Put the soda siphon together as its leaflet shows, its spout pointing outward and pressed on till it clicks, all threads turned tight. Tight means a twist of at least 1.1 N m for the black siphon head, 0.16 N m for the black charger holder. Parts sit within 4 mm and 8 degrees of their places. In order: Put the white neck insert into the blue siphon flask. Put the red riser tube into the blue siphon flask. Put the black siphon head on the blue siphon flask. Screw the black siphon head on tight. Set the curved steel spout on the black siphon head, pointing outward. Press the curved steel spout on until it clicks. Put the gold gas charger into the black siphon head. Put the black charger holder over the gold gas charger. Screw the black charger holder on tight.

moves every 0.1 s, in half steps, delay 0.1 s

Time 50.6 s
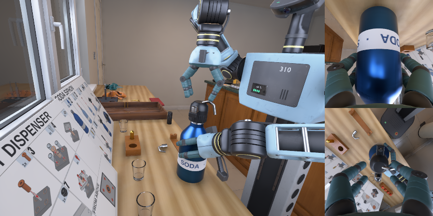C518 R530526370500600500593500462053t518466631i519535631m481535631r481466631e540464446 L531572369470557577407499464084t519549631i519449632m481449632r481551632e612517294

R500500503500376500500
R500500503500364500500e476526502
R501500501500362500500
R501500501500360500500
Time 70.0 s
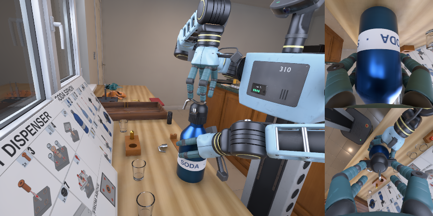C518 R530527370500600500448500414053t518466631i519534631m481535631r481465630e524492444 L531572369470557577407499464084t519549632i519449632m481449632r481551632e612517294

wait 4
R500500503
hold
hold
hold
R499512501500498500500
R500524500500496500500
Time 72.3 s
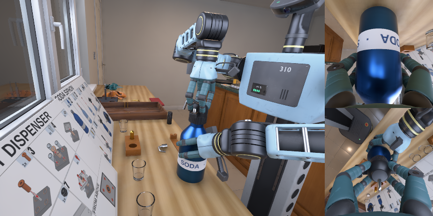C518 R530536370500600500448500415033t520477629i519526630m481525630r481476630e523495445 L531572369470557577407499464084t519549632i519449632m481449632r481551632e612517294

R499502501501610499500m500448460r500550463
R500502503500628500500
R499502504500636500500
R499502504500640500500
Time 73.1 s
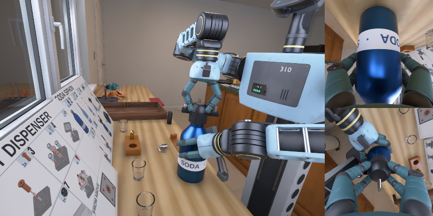C518 R530536370500600500404500527033t520477629i519526630m481525630r481476630e524492446 L531572369470557577407500464084t519549632i519449632m481449632r481551632e612517294

R499502504500642500500
R499502504500642500500
R499502507500642500500
R500502506500642500500e507478504
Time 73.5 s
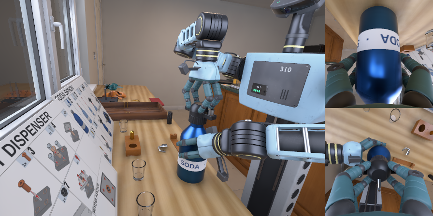C518 R530536370500600500452500587033t520477629i519526630m481525630r481476630e524489446 L531572369470557577407499464084t519549632i519449632m481449632r481551632e612517294

R500502506500640500500
R500502506501640501500
R500502506501642501500
R500502506501642501500
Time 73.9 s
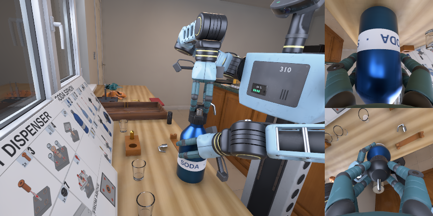C518 R530536370501600500527500596033t520476629i519525630m481525630r481476630e526486447 L531572369470557577407499464084t519549631i519449632m481449632r481551632e612517294

R500502506500642500500
R502502507500640500500
R502502507500640500500
R503502506503642500500e514472497
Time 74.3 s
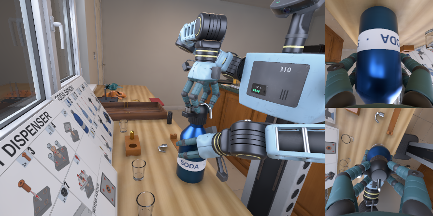C518 R530536370500600500587500548033t520476629i519525630m481525630r481476630e527483447 L531572369470557577407499464084t519549631i519449632m481449632r481551632e612517294

R503502506503638500500
R502502504503620500500
R503502506500594500500t499528487i501456473m501456474r501542475
R503502506500560500500t500510497i500483495m500483495r500516495
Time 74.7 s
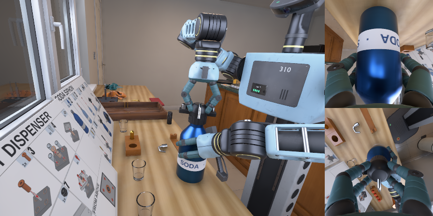C518 R530537370500600500597500475033t520477629i519525630m481525630r481476630e529478447 L530572369470557577407499464084t519549632i519449632m481449632r481551632e612517294

Rt500499500i500501500m500501500r500499500
Rt500497500i500503500m500503500r500497500
Rt500496500i500505500m500504500r500496500
Rt499492501i500507500m500507500r500493501
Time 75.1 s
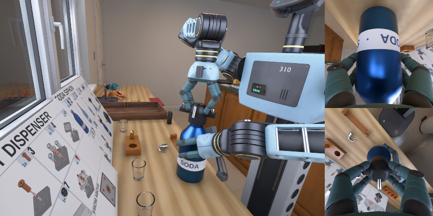C518 R530537370500600500587500451038t520474630i519528630m481528631r481473630e530477447 L531572369470557577407499464084t519549632i519449632m481449632r481551632e612517294

Rt499492501i500507500m500507500r500491501
Rt499495501i500504500m500505500r500490501
Ri500502501m500502501r500490502
Rr500491501
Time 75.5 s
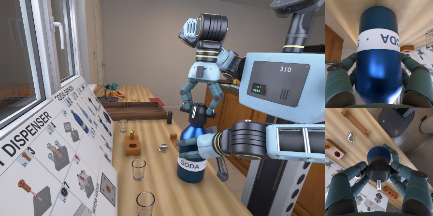C518 R530537370500600500587500451052t519466630i519534630m481535631r481469630e530477447 L531572369470557577407499464084t519549632i519449632m481449632r481551632e612517294

R497498503r500492501
R497480503 Lt499451490i501564478m501571475r501435478
R499462504
R500450503500492500500r500499500 Li501565478m501571475r501435478
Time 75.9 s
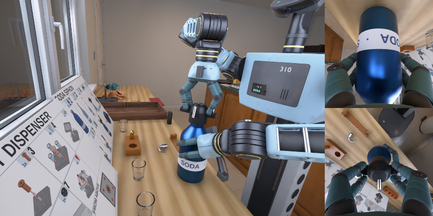C518 R530536370500600500587500451053t519466631i519535631m481535631r481462631e530477447 L531572369470557577407500464084t519549632i519449632m481449632r481551632e612517294

R501450501500484500500r500504500
R500464500500474500500r500505500
R500480500500460500500
R499492501500430500500
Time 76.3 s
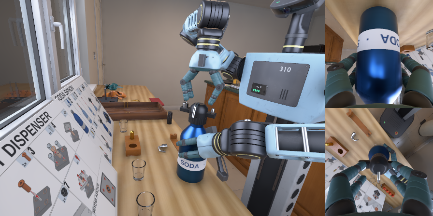C518 R530528371500600500590500457053t519466631i519535631m481535631r481463632e531475447 L531572369470557577407500464084t518549631i519449632m481449632r481551632e612517294

R499498501500398500500
R501498501500376500500
R501500501500364500500
R501500501500360500500
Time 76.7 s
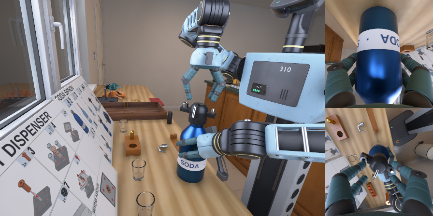C518 R530527371500600500600500504053t519466631i519535631m481535631r481465632e529477447 L531572369470557577407500464084t518549631i519449632m481449632r481551632e612517294

R499500501500360500500
R499500501500360500500e491520497
R500500500500360500500
R501500501500360500500
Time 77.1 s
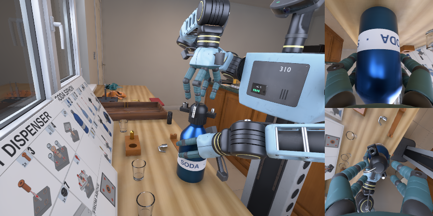C518 R530527371500600500568500573053t519466631i519535631m481535631r481465632e527481446 L531572369470557577407500464084t518549631i519449632m481449632r481551632e612517294

R501500501500360500500
R501500501500360500500
R500500503500358500500
R500500500499358499500
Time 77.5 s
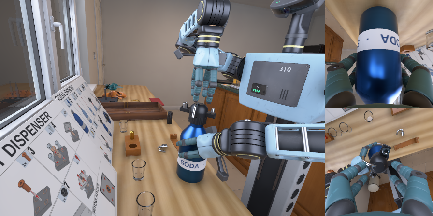C518 R530527371500600501497499600053t519466631i519535631m481535631r481465632e526485446 L531572369470557577407500464084t518549631i519449632m481449632r481551632e612517294

R499500501499360499500
R500500500499360499500e496514496
R501500501500360500500
R501500501500360500500
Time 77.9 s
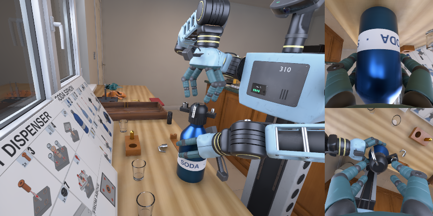C518 R530527371500600500427500568053t519466631i519535631m481535631r481465632e525488445 L531572369470557577407500464084t518549631i519449632m481449632r481551632e612517294

R500502503500360500500
R499500501500360500500
R499500501500358500500e501498499
R500500500500358500500
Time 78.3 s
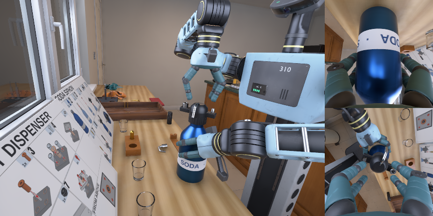C518 R530527371500600500400500497053t519466631i519535631m481535631r481465632e524490445 L531572369470557577407500464084t518549631i519449632m481449632r481551632e612517294

R501500501499362499500
R501500501499382499500
R500500503500406500500e499504499
R499500501500440500500
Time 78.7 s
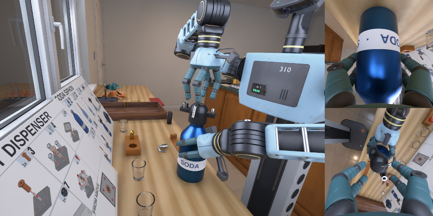C518 R530527371500600500430500429053t519466631i519535631m481535631r481465632e524491445 L531572369470557577407500464084t518549631i519449632m481449632r481551632e612517294

hold
hold
hold
hold
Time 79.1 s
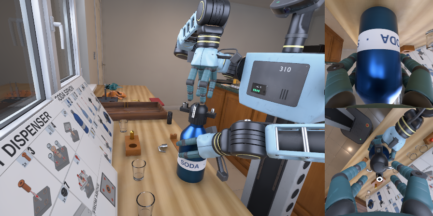C518 R530528371500600500450500413053t519466631i519535631m481535631r481465632e524491445 L531572369470557577407500464084t518549631i519449632m481449632r481551632e612517294

hold
R501514501500498500500
R503530500
R503550500
R501560501
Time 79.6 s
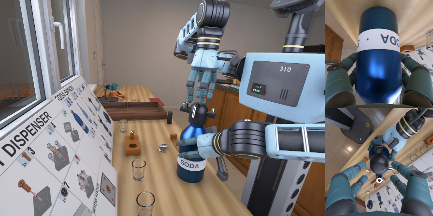C518 R530529371500600500451500413053t519466631i519535631m481535631r481465632e524492445 L531572369470557577407500464084t518549631i519449632m481449632r481551632e612517294

R501556501
R500544503t500506501i500494500m500494500r500506500
R501528501t500512501i500488500m500488500r500512500
Rt500512500i500488499m500488499r500513499
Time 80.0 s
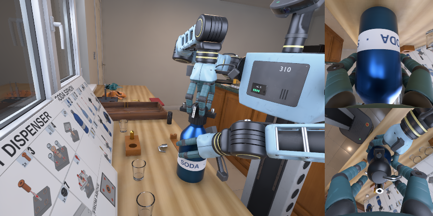C518 R530538371500600500451500413051t519467631i519534631m481534632r481466632e523496445 L531572369470557577407500464084t518549631i519449632m481449632r481551632e612517294

Rt500506499i500491498m500490498r500510498
Rt500517493i500472489m500471489r500527489
Rt500531484i500453472m500452471r500546472
R500500503500502500500t500538477i500446459m500445458r500553459
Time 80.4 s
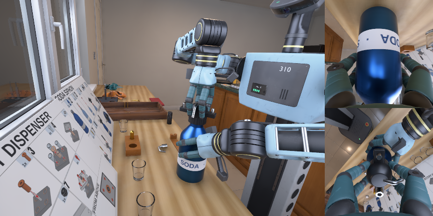C518 R530540370500600500451500413036t519475631i519527631m481528631r481474631e523496446 L531572369470557577407500464084t518549631i519449632m481449632r481551632e612517294

R500500500500522500500
R500500500500548500500t499536479
R500500500500582500500
R499500501500610500500
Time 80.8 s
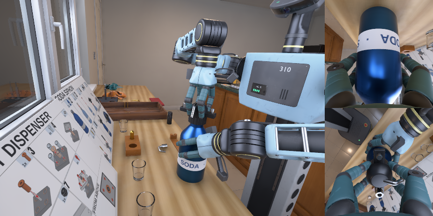C518 R530540370500600500443500418033t520477629i519526630m481526631r481476630e523496446 L531572369470557577407500464084t518549631i519449632m481449632r481551632e612517294

R499500501500630500500
R500500503500638500500e504482501
R500500503500642500500
R499500504500644500500
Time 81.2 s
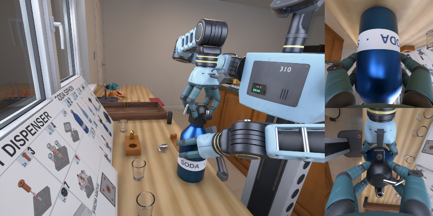C518 R530540370500600500405500469033t519477629i519526630m481526631r481476630e523495446 L531572369470557577407500464084t518549631i519449632m481449632r481551632e612517294

R499500504500644500500
R499500504500644500500
R500500506500642500500
R500500506500642500500
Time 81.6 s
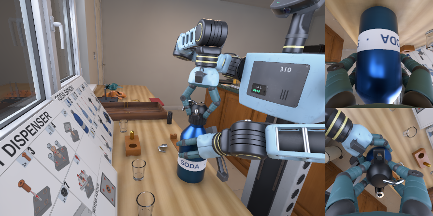C518 R530540370500600501411499547033t519477629i519526630m481526631r481476630e524492446 L531572369470557577407500464084t518549631i519449632m481449632r481551632e612517294

R502500507500644500500e504480504
R502500507500644500500
R503500506500644500500
R503500506500642500500
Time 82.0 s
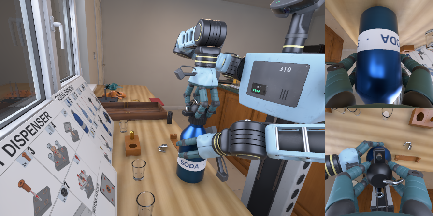C518 R530540370500600501471500596033t519477629i519526630m481526631r481476630e524489446 L531572369470557577407499464084t518549631i519449632m481449632r481551632e612517294

R503500506500642500500
R504500504500640500500
R504500504500622500500e508480500
R504500504500596500500
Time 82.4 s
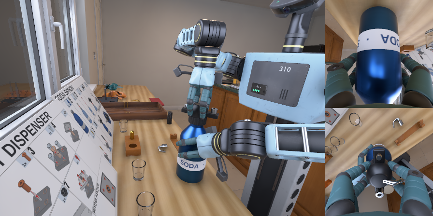C518 R530540370500600500548500588033t519476629i519525630m481526631r481476630e525487447 L530572369470557577407499464084t518549631i519449632m481449632r481551632e612517294

R503500503500562500500
hold
hold
hold
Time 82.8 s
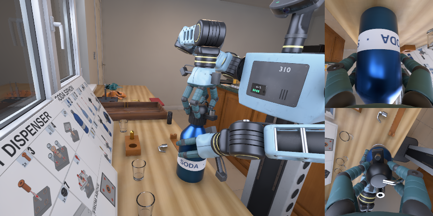C518 R530540371500600500578500562033t518476630i519525630m481526631r481476630e526484447 L531572369472557577406499466084t518549632i519449632m481448632r481551632e612517294

hold
hold
R504500501500526500500
R503500500500540500500
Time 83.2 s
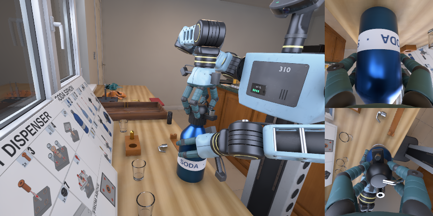C518 R530540371500600500579500561033t518476630i519525630m481527631r481476630e526484447 L531572369473557578406499467084t518549632i519449632m481448632r481551632e612518294

R503500500501540501500
hold
hold
hold
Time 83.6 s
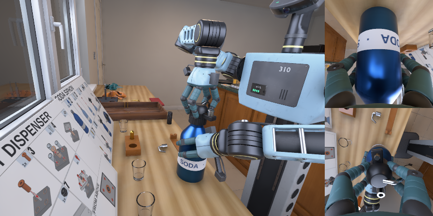C518 R530540371500600501587499550033t518475630i519524630m481527631r481476630e526484447 L531572369474556578405499468084t518549632i519449632m481448632r481551632e611518294

hold
hold
R503500500499498501500 Lt501451491i499564479
R503500500499488501500t500530487i500457474m500454472r500543474
R503500500500488500500t500511497i500483495m500482495r500517495
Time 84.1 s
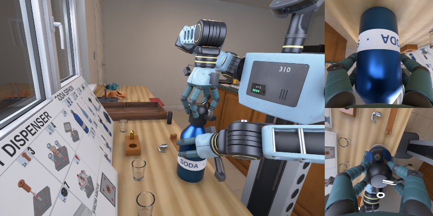C518 R530540371500600501585500552033t518475630i519524630m481526631r481476630e526484447 L531572369474556578405499469084t518549632i519449632m481448632r481551632e611518294

Rt500499500i500501500m500501500r500499500
R503500500500500500500t500497500i500503500m500504500r500497500
Rt500496500i500505500m500505500r500496500
Rt500493500i500508500m500507500r500493500
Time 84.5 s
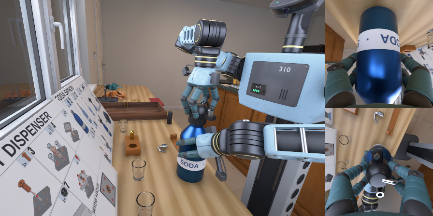C518 R530540371500600500583500556040t518472630i519527630m481529631r481472631e526484447 L531572369471557577406499465084t519549632i519449632m481449632r481551632e612517294

Rt500493501i500508500m500505500r500492500
Ri500505500r500495500
R500498500t500499500
R499490501t500501500
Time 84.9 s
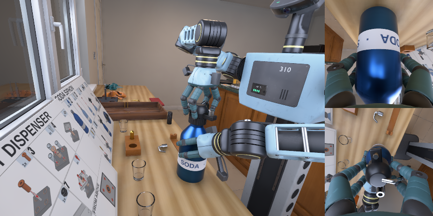C518 R530540371500600500583500555054t518465631i519534630m481534631r481465631e526484447 L531572369470557577407499464084t519549632i519449632m481449632r481551632e612517294

R500478500
R500462500
R501450501
R501442501
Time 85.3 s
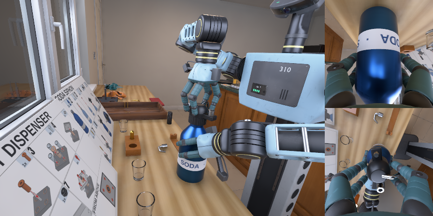C518 R530536370500600500583500555053t518466631i519534630m481534631r481465631e527483447 L531572369470557577407499464084t519549632i519449632m481449632r481551632e612517294

R500440503
R499446501
R501456501
hold
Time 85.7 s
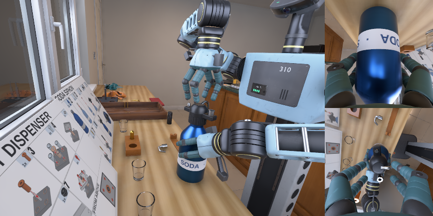C518 R530527371500600500583500555053t518466631i519534630m481534631r481465631e528480447 L531572369470557577407499464084t519549632i519449632m481449632r481551632e612517294

hold
hold
R499498501
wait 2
R483494506500510500500t500505500i500495500m500495500r500505500
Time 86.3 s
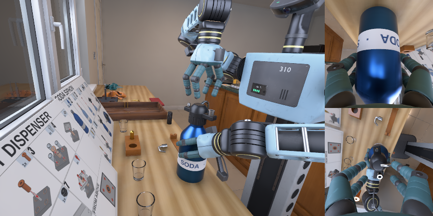C518 R530525371500600500583500555053t518466631i519534630m481534631r481465631e529479446 L531572369470557577407499464084t519549632i519449632m481449632r481551632e612517294

R462488514500522500500
R429480526500542500500
R402474537500560500500t500504500i500495500m500495500r500505500
R387480547500576500500t500510498i500485497m500485497r500515497
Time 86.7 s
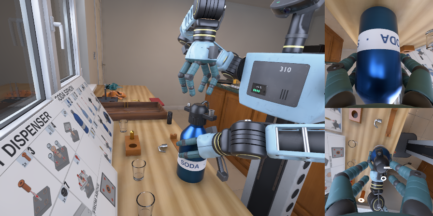C518 R525523372500600500589500546044t518470631i519531631m481530631r481469631e529479448 L531572369470557577407499464084t519549632i519449632m481449632r481551632e612517294

R388494554499584501500t500502500i500497500m500497500r500503500
R410530558500586500500t500513496i500480494m500480494r500520494
R437568561501588501500t500497501i500505501m500505501r500495501e484516554
R462604563501588501500i500506502e482524563
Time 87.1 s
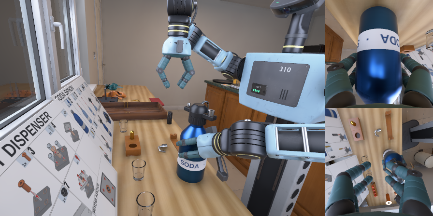C518 R508522380501600500600499504028t518477630i519521629m481521630r481479629e527479453 L531572369470557577407499464084t519549632i519449632m481449632r481551632e612517294

R479628566501588501500m500511503e483530567
R489640567500588500500
R495644567500590500500r500498501
R496646565500590500500
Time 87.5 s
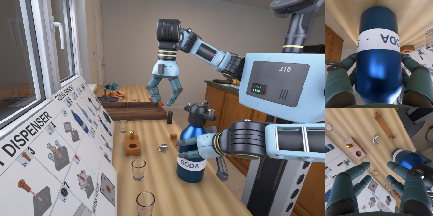C518 R503541390500600500590500456036t518474631i519526631m481526631r481474630e524484464 L531572369470557577407499464084t519549632i519449632m481449632r481551632e612517294

R496646565500588500500
R497642564500586500500
R496632560500580500500
R497608550500566500500
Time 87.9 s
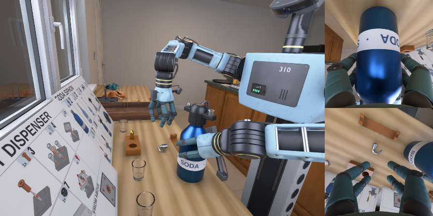C518 R502565401500600500558500419037t518474631i519526631m481527631r481473631e522491472 L531572369470557577407499464084t519549632i519449632m481449632r481551632e612517294

R498580537500550500500
R501546523500530500500
hold
hold
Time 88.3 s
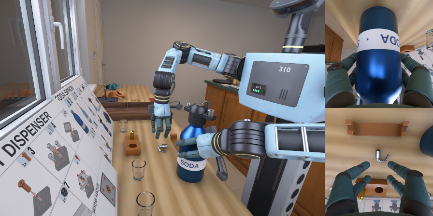C518 R501579408500600500530500404037t518474631i519526631m481527631r481473631e522496476 L531572369470557577407499464084t519549632i519449632m481449632r481551632e612517294

hold
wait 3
R500500497
hold
hold
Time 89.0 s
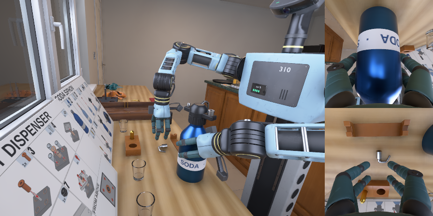C518 R501580408500600500528500404037t518474631i519526631m481527631r481473631e522497476 L531572369470557577407499464084t519549632i519449632m481449632r481551632e612517294

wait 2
R503506500t500504500i500495500m500495500r500505500
R503516500e498500493
R504530501t500504500i500495500m500495500r500505500
R503542503499502501500i500496499m500496499r500504499
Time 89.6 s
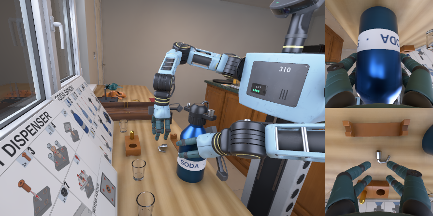C518 R502581408500600500528500404031t518476631i519524631m481524631r481476631e522497475 L531572369470557577407499464084t519549632i519449632m481449632r481551632e612517294

R503552503t500505499i500491498m500491498r500509498
R501554501t500501500i500497499m500497499r500503499
R501550501500500500500t500504499i500493498m500493498r500507498
R501544501t500499501i500504501m500504501r500496501
